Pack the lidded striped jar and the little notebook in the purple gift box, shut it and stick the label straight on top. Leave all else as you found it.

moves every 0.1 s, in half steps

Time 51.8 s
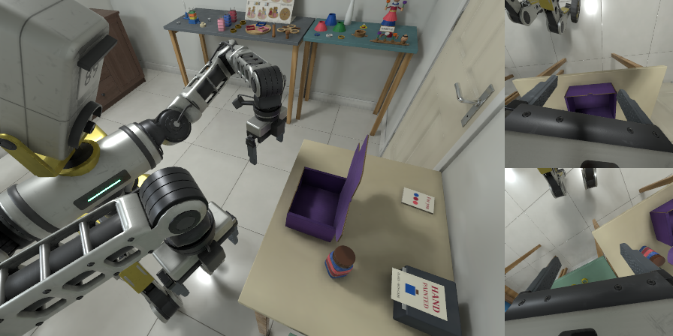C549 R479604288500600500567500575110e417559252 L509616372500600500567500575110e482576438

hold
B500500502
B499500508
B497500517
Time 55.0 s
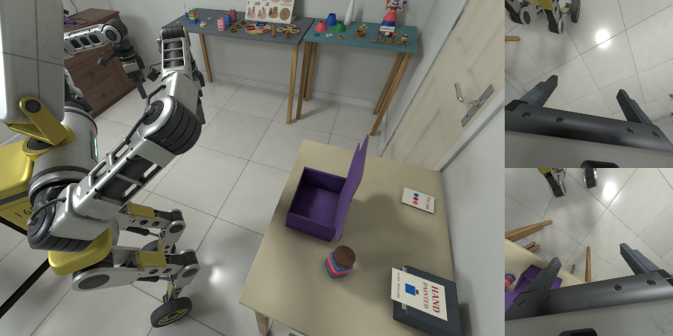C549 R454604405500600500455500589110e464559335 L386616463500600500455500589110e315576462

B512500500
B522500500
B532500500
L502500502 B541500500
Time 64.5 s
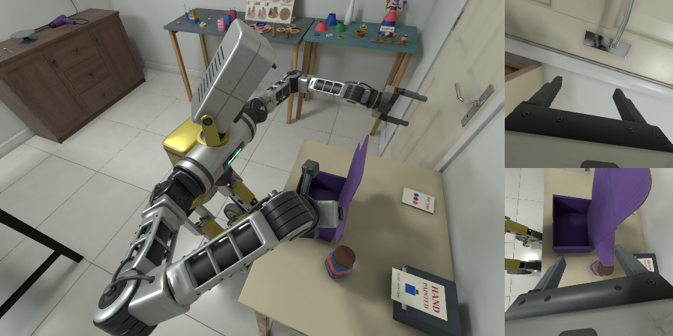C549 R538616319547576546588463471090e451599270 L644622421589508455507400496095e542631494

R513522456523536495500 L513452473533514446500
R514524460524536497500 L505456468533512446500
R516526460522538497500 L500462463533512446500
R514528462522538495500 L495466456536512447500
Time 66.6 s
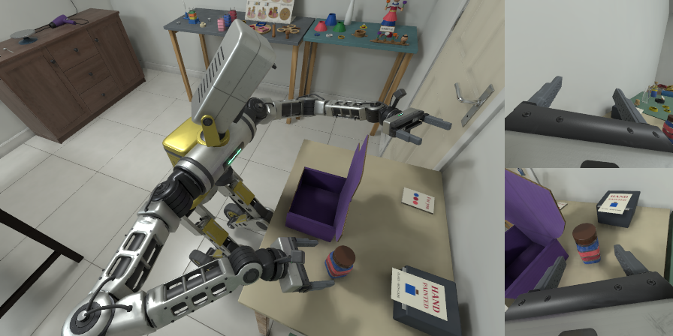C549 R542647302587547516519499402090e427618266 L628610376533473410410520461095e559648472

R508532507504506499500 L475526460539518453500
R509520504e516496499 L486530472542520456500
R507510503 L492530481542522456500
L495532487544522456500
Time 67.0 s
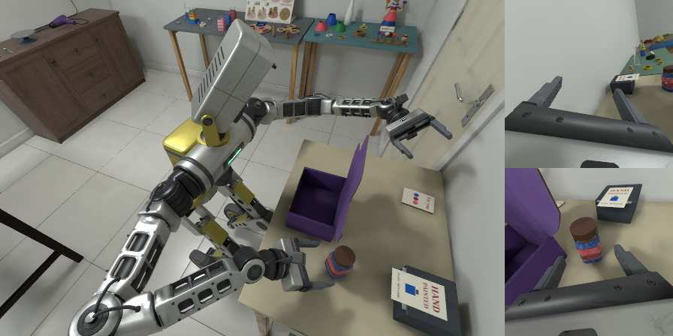C549 R544651303587547515517499402090e430618266 L625616370512494401420558487095e563644466

L496534489544522458500
L496534491544522458500e521458467
R500500500 L496536491544522458500e521456465
R500500500502500500500 L499534494544522458500
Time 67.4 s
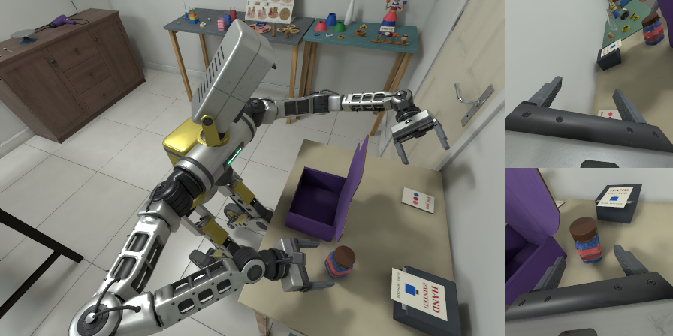C549 R544651303587547515517499402090e430618266 L624623368499526403443579522095e568636458

L499534494544522458500
L501534494544522458500
L501534494544522456500
L503532495542520456500
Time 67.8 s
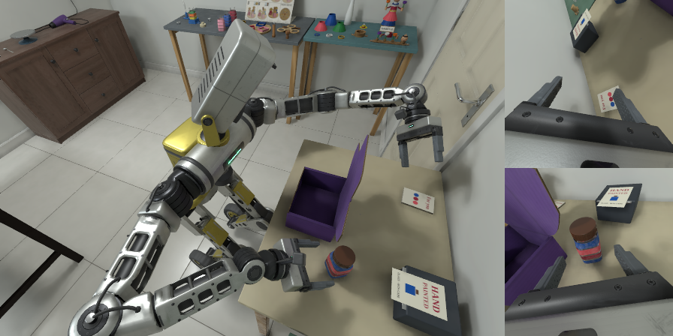C549 R544651302587547515517500402090e430618266 L625631367497556417476580555095e571628450

L505532497542520458500
L505532497544522458500
L505530497544522458500
L506528499544522456500
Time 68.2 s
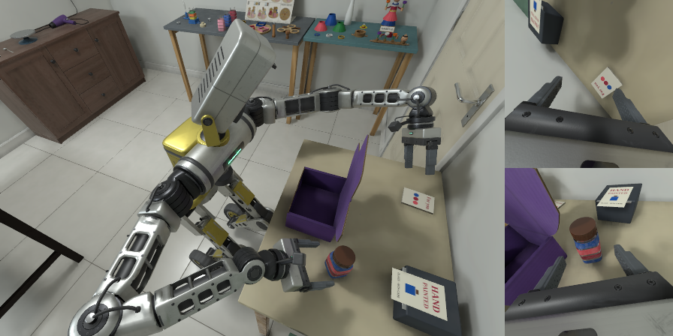C549 R544651302587547515517500402090e430618266 L626637366508579440510560580095e571622444

L508528498544520456500
L508528498542520458500
L509528496542522458500
L512528497542522458500
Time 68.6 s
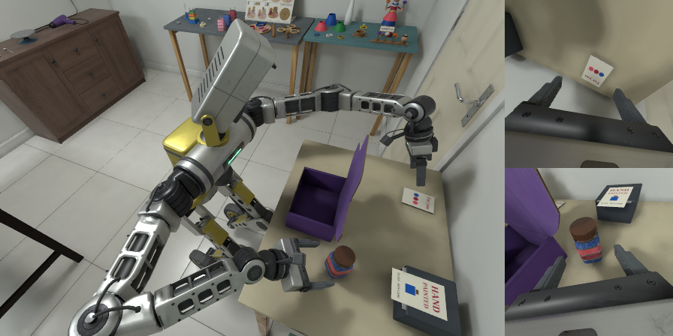C549 R544651303587547515517500402090e430618266 L628644366528589465538524589095e572619440

L515534493535518464500
L519542492527512474500
L518544490515508484500
L516536490507504492500
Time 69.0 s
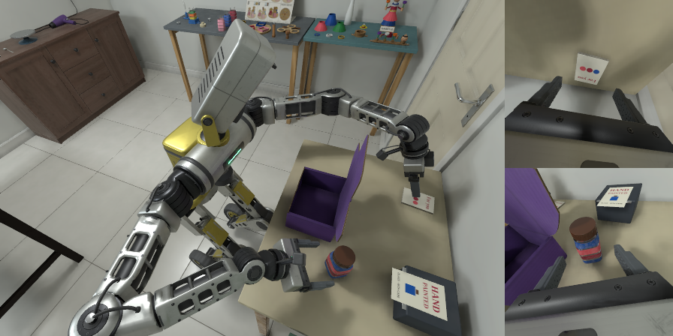C549 R544651302587547515517500402090e430618266 L632652364541588477548501588095e572620436

L511520496
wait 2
L498500500
hold
R502502500 L500502500
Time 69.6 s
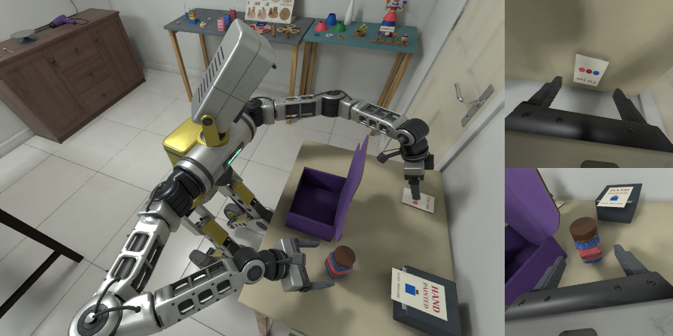C549 R544651303587547515517500402090e430618266 L632654363541588477548500588095e572621435

R513508503500502500500 L505514497
R528516506 L512528491
R543522509500502500500 L518540488
R549526510 L520544489
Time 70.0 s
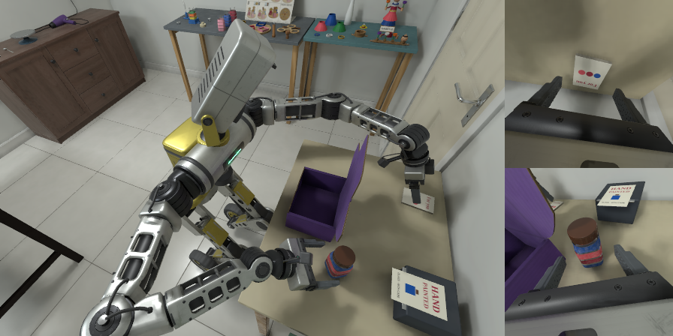C549 R548654303587547515516500401090e437619265 L634658362541588477548500588095e572623433

R549526510 L520544489
R542524507 L518540490
R534518505 L514530491
R523514503 L509520494
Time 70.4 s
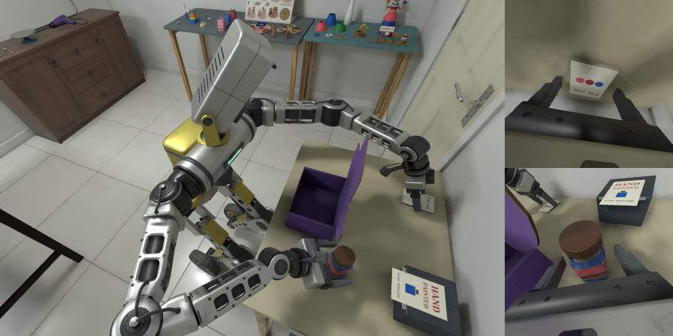C549 R559659305587547514516500401090e447621265 L639667360541588477548500588095e572626429

R513508501 L503512497
R506502501 L502504500
L502500500
hold
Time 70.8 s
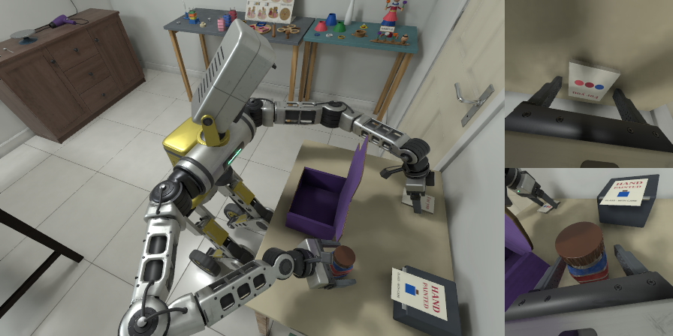C549 R560660306587547514516500401090e450622265 L639669359541588478548500588095e572627428

L500500498
R500500500500500500460 L500500498500500500470
R500500500500500500460 L500500500
R500500500500500500460
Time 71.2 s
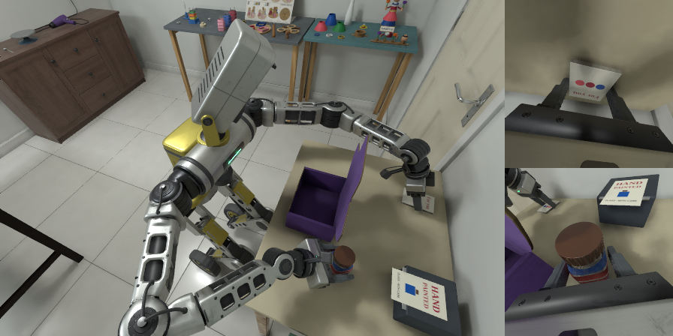C549 R560660306587547514516500401053e450622265 L639669359541588478548500588069e572627428

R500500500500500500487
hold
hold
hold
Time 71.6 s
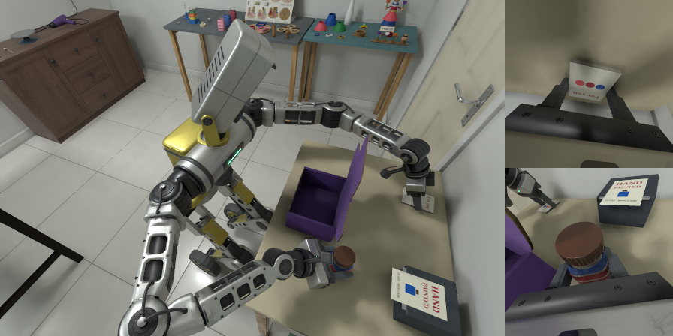C549 R560660306587547514516500401054e450622265 L639669359541588477548500588069e572627428

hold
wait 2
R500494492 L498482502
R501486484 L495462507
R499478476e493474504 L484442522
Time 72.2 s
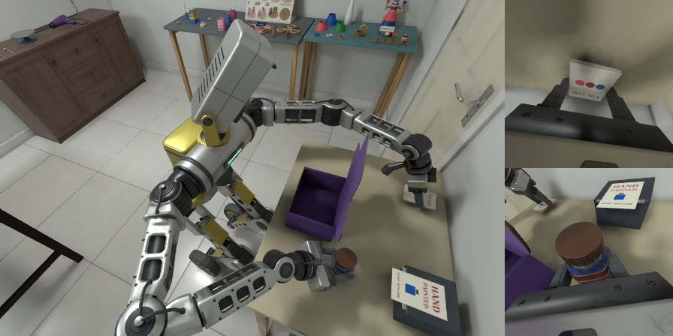C549 R561658303587547514516500401054e449620265 L638664360541588477548500588069e572625429

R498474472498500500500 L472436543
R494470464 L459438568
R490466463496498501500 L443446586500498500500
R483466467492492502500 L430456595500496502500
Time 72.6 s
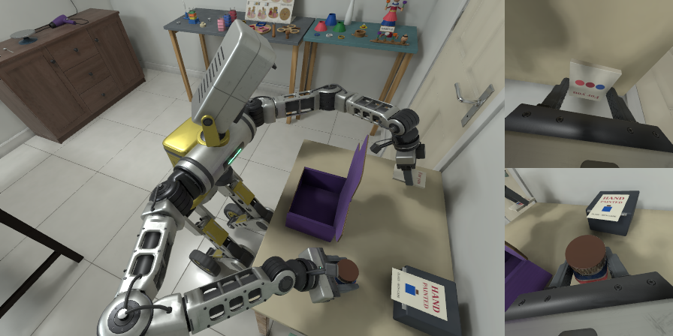C549 R559652296587547514517498402054e445614266 L628651376542588478547500588069e571621446

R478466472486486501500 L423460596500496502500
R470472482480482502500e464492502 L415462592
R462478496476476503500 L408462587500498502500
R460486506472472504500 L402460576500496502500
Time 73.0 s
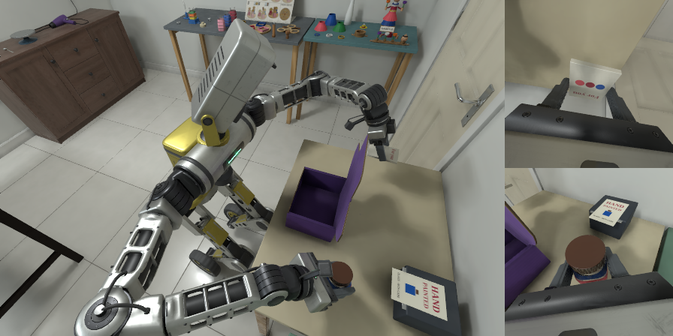C549 R552647293583552520532484407054e437611266 L610643395542588478545500589069e564620468

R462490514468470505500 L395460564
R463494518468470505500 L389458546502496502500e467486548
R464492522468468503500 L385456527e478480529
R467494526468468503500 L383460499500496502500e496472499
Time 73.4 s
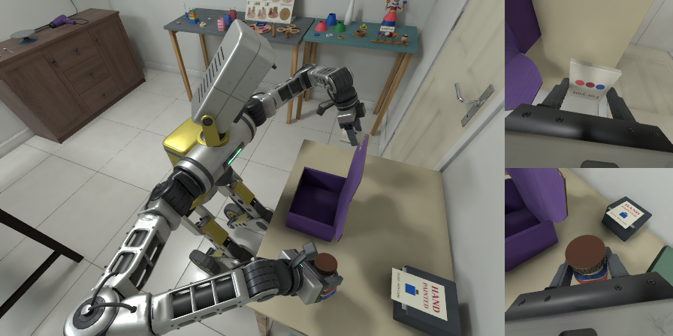C549 R544645297577559525552464423054e432612266 L586633403543588480543500590069e557617479

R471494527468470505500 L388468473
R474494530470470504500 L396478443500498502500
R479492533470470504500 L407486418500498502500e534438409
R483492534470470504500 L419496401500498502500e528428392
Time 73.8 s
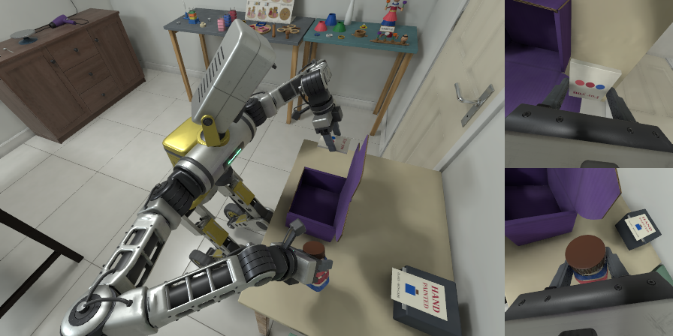C549 R539644304569568527569451446054e432610267 L564629390543588481541500591069e562607467

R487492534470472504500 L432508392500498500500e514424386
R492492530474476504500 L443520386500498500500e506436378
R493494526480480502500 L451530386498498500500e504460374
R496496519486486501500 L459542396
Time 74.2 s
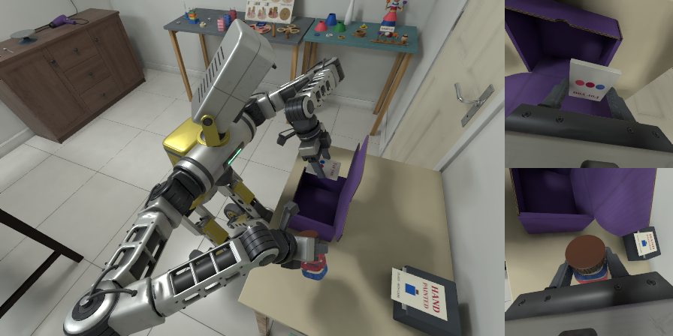C549 R537642310563573525577445467054e436606268 L554633369544588482539499592069e564594441

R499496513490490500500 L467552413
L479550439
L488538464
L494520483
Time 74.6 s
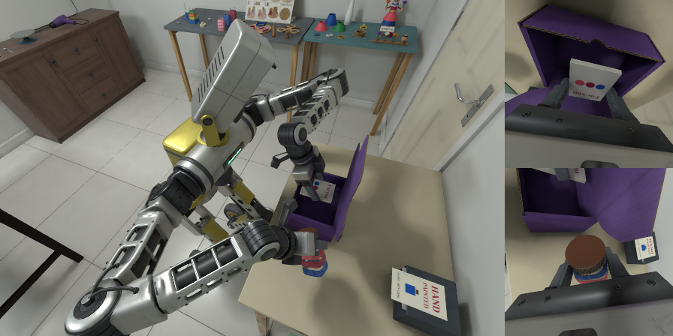C549 R537642311562575525578444473054e437605268 L548643354543588482539500592069e565596425

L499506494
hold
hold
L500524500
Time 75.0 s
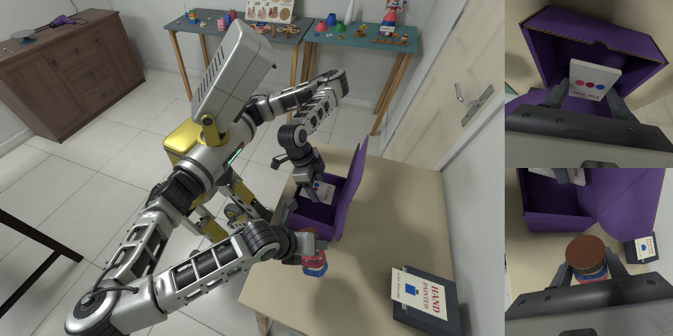C549 R537642311562574525578444472054e437605268 L548644354543588481539500592069e565596424

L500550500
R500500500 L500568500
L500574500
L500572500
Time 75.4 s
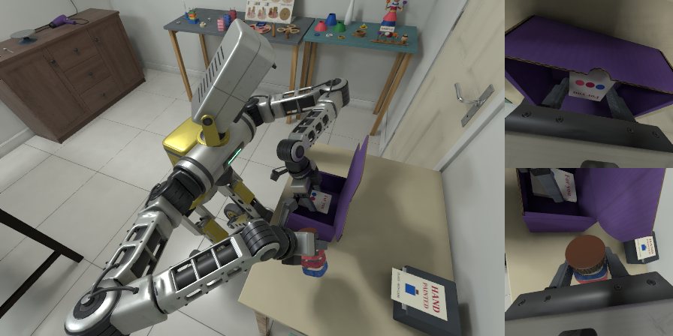C549 R537642311562574525578444472054e437605268 L549659354543588482539500592069e567602422

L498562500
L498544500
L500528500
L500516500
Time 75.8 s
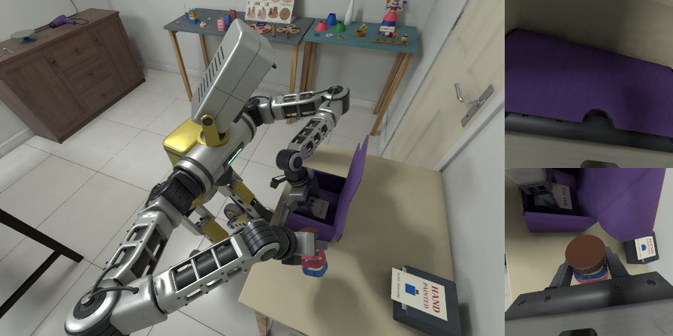C549 R537642311562574525578444472054e437605268 L548667354543588481539500592069e568608421

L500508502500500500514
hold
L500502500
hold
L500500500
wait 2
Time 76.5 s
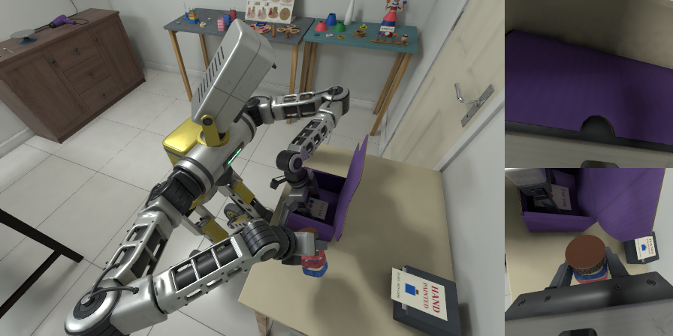C549 R537642311562574525578444472054e437605268 L548668354543588482539500592083e568608421

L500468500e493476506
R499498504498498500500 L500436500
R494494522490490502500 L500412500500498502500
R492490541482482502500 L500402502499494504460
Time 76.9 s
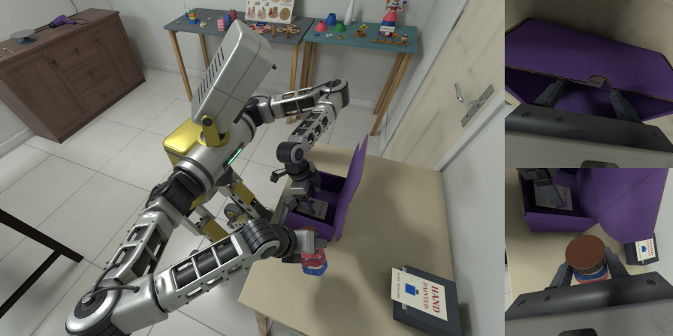C549 R536642313561576524579444477054e438604268 L548656354543588482539500592083e567602423

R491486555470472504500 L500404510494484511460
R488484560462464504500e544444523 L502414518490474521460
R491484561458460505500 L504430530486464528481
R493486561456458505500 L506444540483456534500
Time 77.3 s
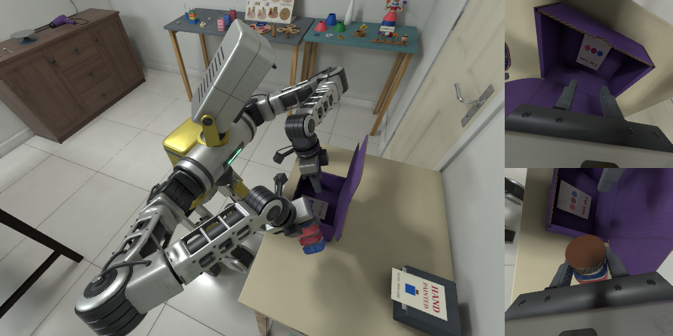C549 R534638325553583518582445512054e447593273 L549638358533593482521511597034e565596430

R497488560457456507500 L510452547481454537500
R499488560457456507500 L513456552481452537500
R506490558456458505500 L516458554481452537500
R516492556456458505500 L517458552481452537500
